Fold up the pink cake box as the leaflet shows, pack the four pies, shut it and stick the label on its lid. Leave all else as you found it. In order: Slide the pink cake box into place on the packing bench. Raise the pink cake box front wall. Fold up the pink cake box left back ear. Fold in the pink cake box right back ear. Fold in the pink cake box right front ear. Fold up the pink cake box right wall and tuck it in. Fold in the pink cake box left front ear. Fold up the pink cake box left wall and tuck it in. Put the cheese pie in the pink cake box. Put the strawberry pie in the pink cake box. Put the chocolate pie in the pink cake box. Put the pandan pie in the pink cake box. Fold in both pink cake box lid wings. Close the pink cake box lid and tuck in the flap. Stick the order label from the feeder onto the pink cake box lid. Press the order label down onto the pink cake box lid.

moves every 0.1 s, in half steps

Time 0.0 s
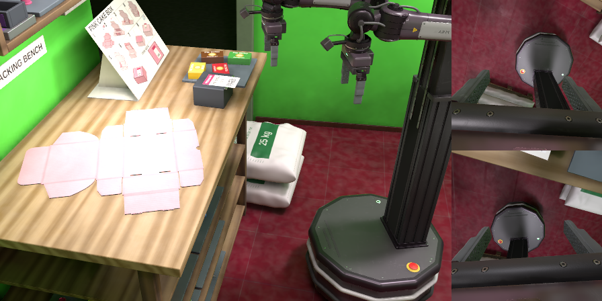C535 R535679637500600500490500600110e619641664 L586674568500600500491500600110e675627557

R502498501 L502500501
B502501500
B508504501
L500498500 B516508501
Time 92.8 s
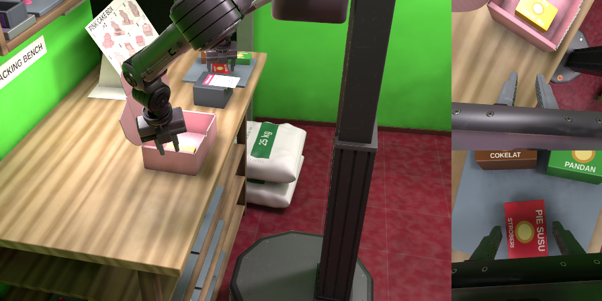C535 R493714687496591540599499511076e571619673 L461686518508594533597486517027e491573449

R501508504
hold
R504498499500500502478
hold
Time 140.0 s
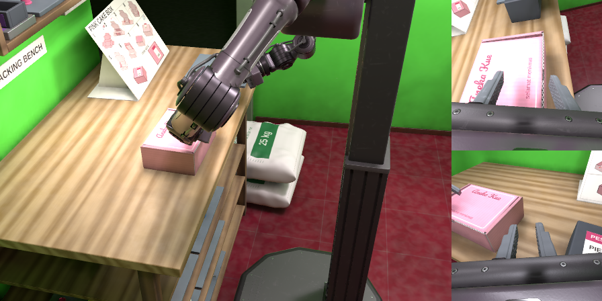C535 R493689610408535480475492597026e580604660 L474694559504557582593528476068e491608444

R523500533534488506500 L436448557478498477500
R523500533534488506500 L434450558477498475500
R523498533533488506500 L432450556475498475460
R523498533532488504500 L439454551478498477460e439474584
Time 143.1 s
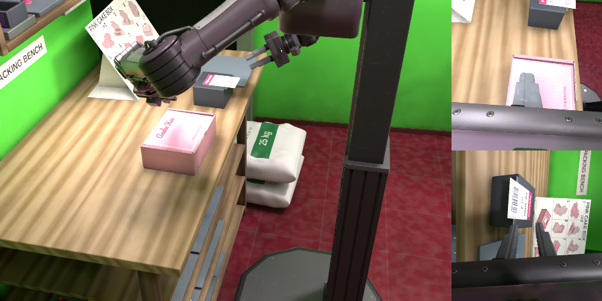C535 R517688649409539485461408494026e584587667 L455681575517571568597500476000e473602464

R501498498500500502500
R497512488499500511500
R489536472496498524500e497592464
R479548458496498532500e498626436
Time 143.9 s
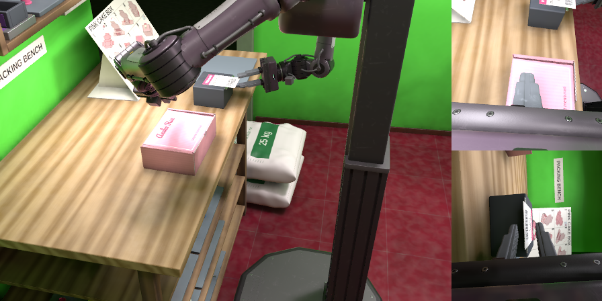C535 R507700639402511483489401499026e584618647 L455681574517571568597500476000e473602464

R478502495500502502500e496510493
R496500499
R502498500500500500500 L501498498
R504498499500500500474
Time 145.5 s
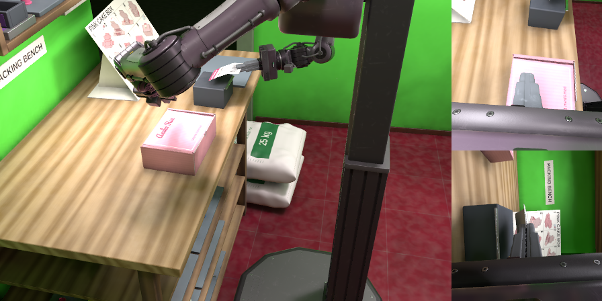C535 R507685635402511484489401499000e587605657 L455681574517571568597500476000e473602464

R508480490
hold
hold
R482500461
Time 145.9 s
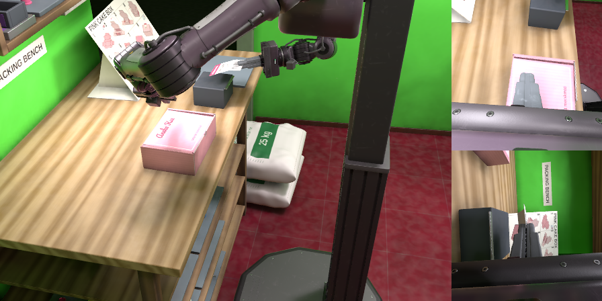C535 R508683634402510483490401499000e588603658 L455681574517571568597500476000e473602464

R462498425
R455498412500498500500
R456498414
R458500414
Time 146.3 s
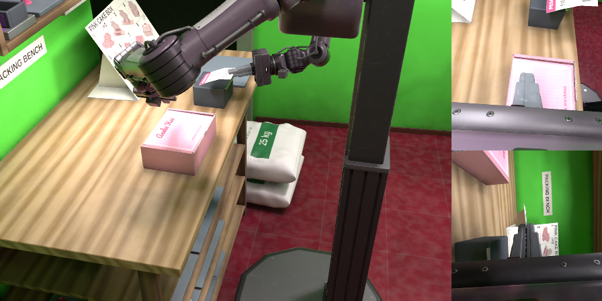C535 R499683617402510483490401499000e585609655 L455681574517571568597500476000e473602464

R458500414
R458500416e475538475
R458498416
R458498416
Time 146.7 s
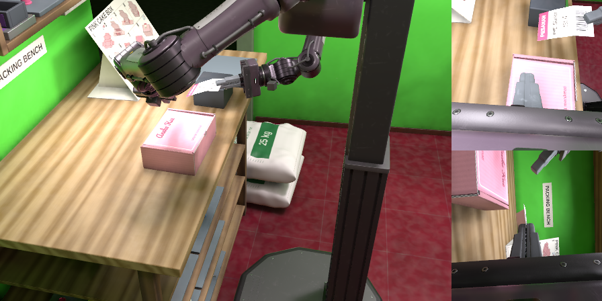C535 R489683598402510483490401499000e581617649 L455681574517571568597500476000e473602464

R458498416
R458500416
R456500416
R456498416500498500500
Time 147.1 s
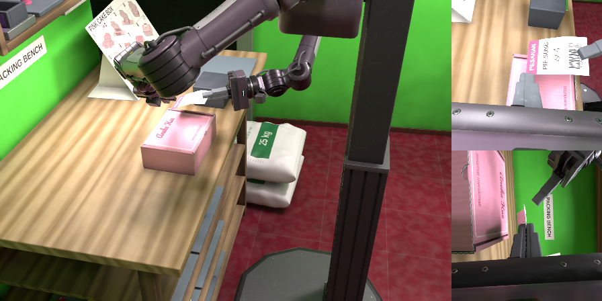C535 R479683579402510483490400499000e576627639 L455681574517571568597500476000e473602464

R461498421
R478500452
R494500485
hold
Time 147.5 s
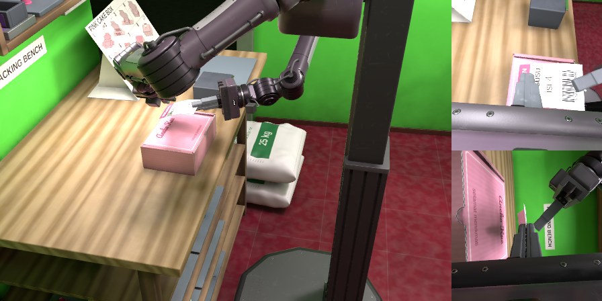C535 R473683568402510482490401498000e573632632 L455681574517571568597500476000e473602464

hold
hold
hold
hold
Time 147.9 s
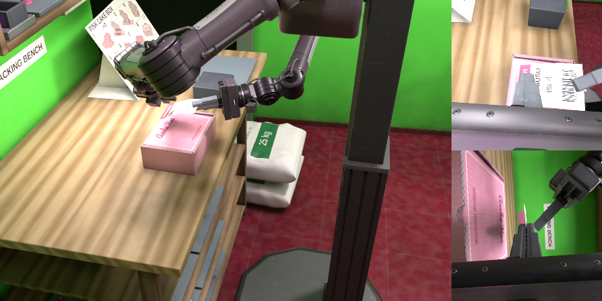C535 R473683569402510482490401499000e573632632 L455681574517571568597500476000e473602464

R502498501
hold
hold
hold
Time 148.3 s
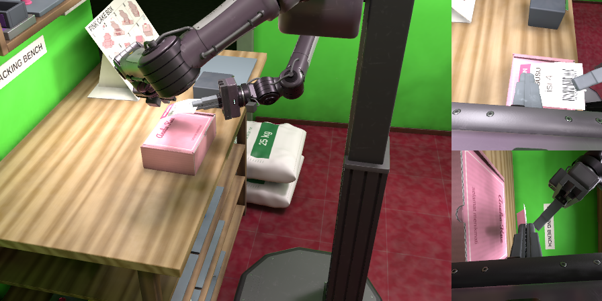C535 R474683569402510482490401499000e573632632 L455681574517571568597500476000e473602464

R503532497 L504530499
R505562495 L506560500500502500500
R507562496e487520464 L508572500
R510548498 L506568500
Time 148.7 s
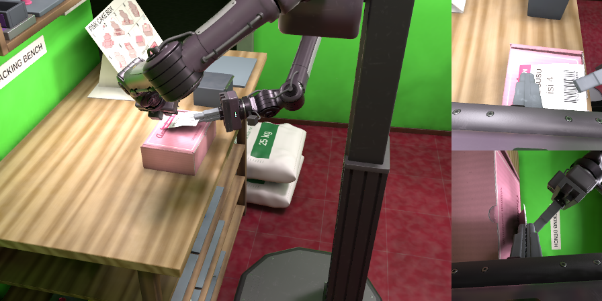C535 R474694568402510482490400499000e572635626 L456694574518571568597499475000e474606468

R508526498 L506554500
R506506499500500500512 L504534499
R502496501 L503518497
R502494500
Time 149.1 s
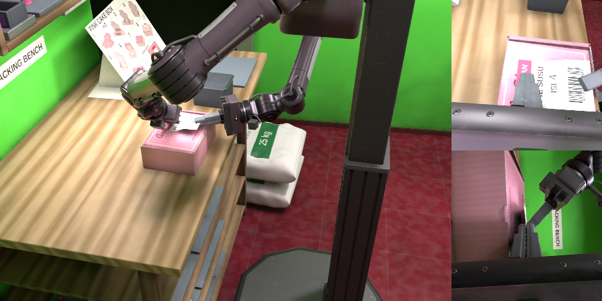C535 R475696568402510482490400499007e571636624 L456699575518570569597500475000e476609471

hold
hold
hold
hold
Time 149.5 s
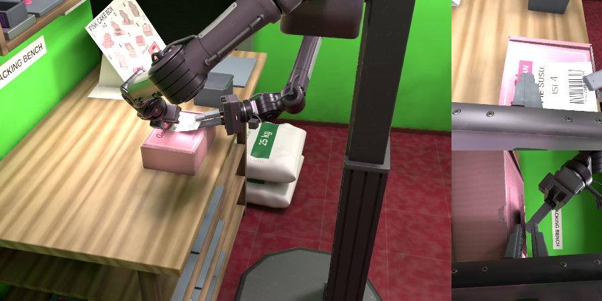C535 R475696568402510482490400499012e571636624 L456699575518570569597500475000e476609471

R502498500
hold
hold
hold
R528498505
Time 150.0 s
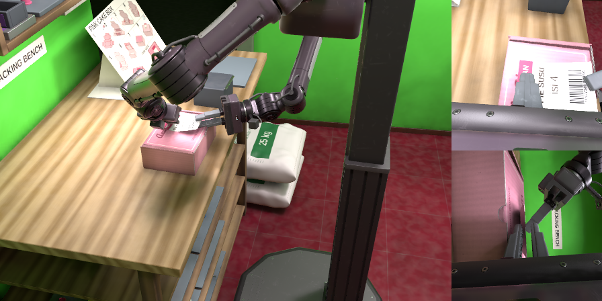C535 R475696568402510482490400499012e571636624 L456699575518570569597500475000e476610471

R559494512501500498500 L503510495
R578486515502500493500 L507500494
R581478519501500489518 L515488494
R573472535503500487500 L537486491
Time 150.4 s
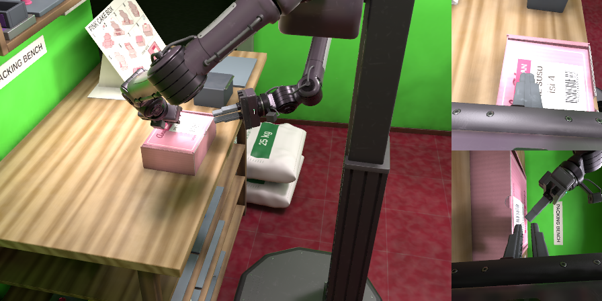C535 R490693571403515482485401498012e580631632 L457698574518571568597500475000e476609470

R564468550503500487500 L554492486
R558468560501500487500 L544510487
R554468565501500489500 L519522493
R550468568501500489500 L504516499
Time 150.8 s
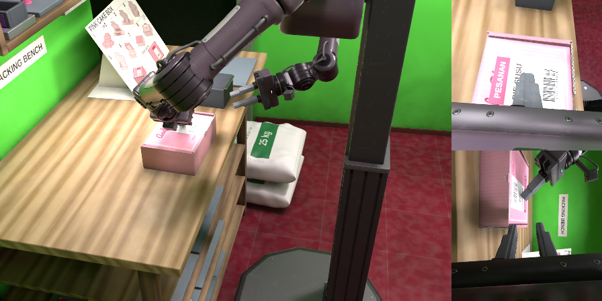C535 R503686584405526482475403496030e586617647 L465699572518571568597500475000e478610465

R545472563501500489500
R526484539502500493500 L505498497
R507494511 L511486495
R501498498 L535484491e503490479
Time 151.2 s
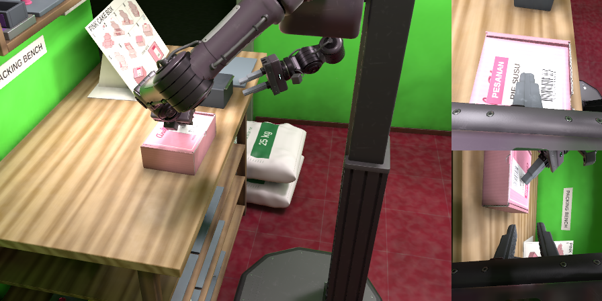C535 R509682593407531483469405494030e588608655 L466698572518571568597500475000e479610464

L556492484
L546510484
L519522493
L504516499
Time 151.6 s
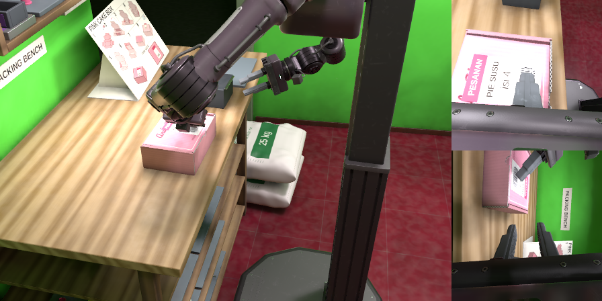C535 R510682593406531483470405494030e588608654 L474699570518571568597500475000e481611461

L500502498
L503468495
L505432486500500500530
L506426459
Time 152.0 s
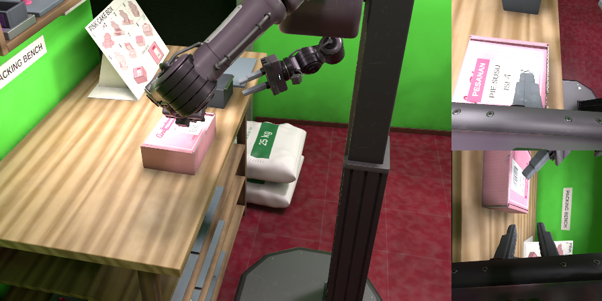C535 R509682593406531483470405495030e588608654 L474692569518571568597500475000e481608457

L510446427
L511456413
L511460413
L509462413
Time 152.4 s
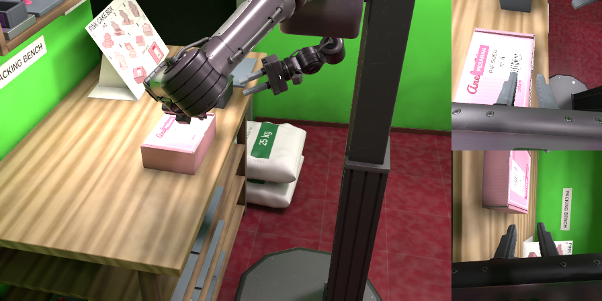C535 R509682593406531483470405494030e588608654 L477682551517571568597500475030e486598441

L509466421
L507478453
L504492484
hold
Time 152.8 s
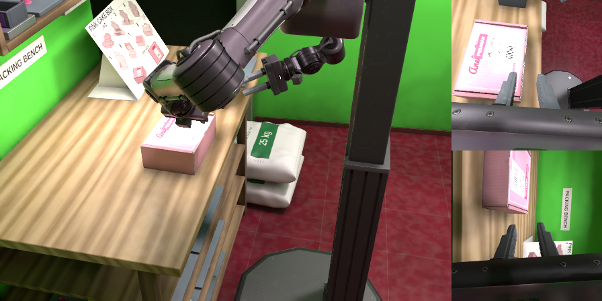C535 R509682593406531483470405494030e588608654 L478677540518571569597500475030e492591432

hold
hold
L502500500
L502500501
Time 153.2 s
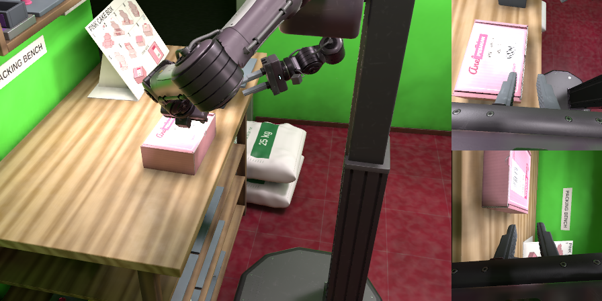C535 R509682593406531483470405494030e588608654 L478677541518571568597500475030e491591432

hold
hold
hold
hold
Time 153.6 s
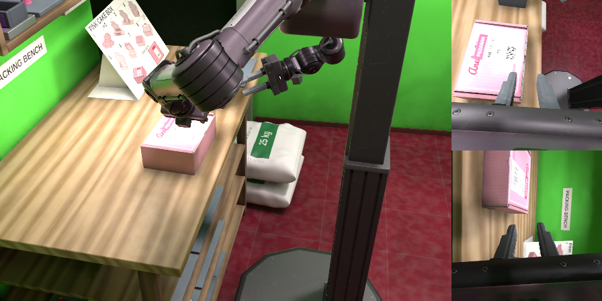C535 R509682593406531483470405494030e588608654 L478677541518571568597500475030e491591433

hold
hold
hold
hold
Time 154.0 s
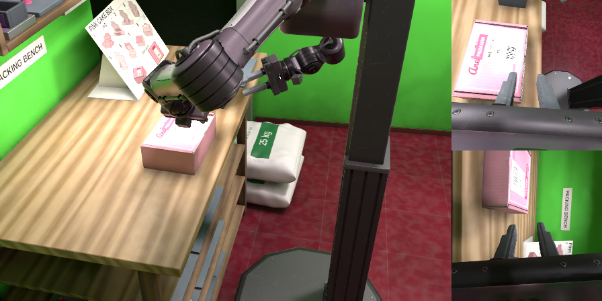C535 R509682593406531483470405494030e588608654 L478677541518571568597500475030e491591433

done
